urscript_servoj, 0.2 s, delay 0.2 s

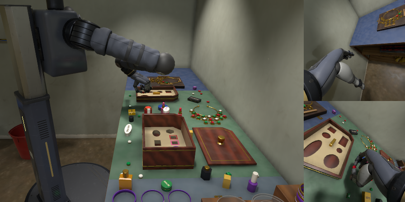R joints 66 41 -99 130 31 -112 132, 405 -187 844, 4 -3 -100, 72 -69 5, 2, tips 18 33 106, 19 58 108, 6 43 68, -9 40 60, -21 40 54. L joints -5 66 38 129 72 -96 23, 397 414 1063, 0 0 -100, -100 0 0, 96, tips 15 12 123, 21 -106 124, 4 -106 125, -13 -107 122, -28 -104 102. Torso joints 686. Base. Camera -351 -1050 1290, 63 67 -39, 73 -68 2
servoj([1.1501, 0.7161, -1.7259, 2.2771, 0.5425, -1.9571, 2.3058]) # right
rq_move(249) # right
set_thumb([0.018, 0.033, 0.106]) # right
set_index([0.019, 0.058, 0.108]) # right
set_middle([0.006, 0.043, 0.068]) # right
set_ring([-0.009, 0.040, 0.060]) # right
set_little([-0.021, 0.040, 0.054]) # right
servoj([-0.0863, 1.1468, 0.6577, 2.2587, 1.2546, -1.6763, 0.3970]) # left
rq_move(0) # left
set_thumb([0.015, 0.012, 0.123]) # left
set_index([0.021, -0.106, 0.124]) # left
set_middle([0.004, -0.106, 0.125]) # left
set_ring([-0.013, -0.107, 0.122]) # left
set_little([-0.028, -0.104, 0.102]) # left
set_torso([0.686])
set_base([0.000, 0.000, 0.0000])

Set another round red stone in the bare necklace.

servoj([1.4458, 0.5720, -1.7981, 2.1062, 0.7455, -1.7715, 2.1533]) # right
rq_move(255) # right
set_thumb([0.018, 0.035, 0.104]) # right
set_index([0.020, 0.054, 0.105]) # right
set_middle([0.006, 0.043, 0.064]) # right
set_ring([-0.010, 0.040, 0.057]) # right
set_little([-0.021, 0.041, 0.052]) # right
servoj([-0.0850, 1.1484, 0.6566, 2.2607, 1.2553, -1.6770, 0.3999]) # left
set_base([0.000, 0.000, -0.0003])
